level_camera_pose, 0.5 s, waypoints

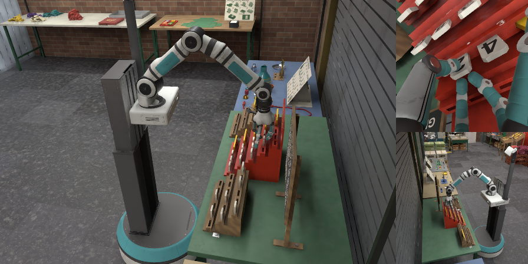R 298 919 1385, 7 100 -2, 98 -7 -20, 20, tips 0 -18 147, 109 -35 133, 10 14 146, -11 14 147, -110 -36 132. Base. Camera 1144, -2 54 84, 100 5 0
R575730596507600498598493480020t500500500i500500500m500500500r500500500l500500500 B500500500

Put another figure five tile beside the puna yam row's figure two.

R565725584507600498598493480020i504498496r500501499l498500498
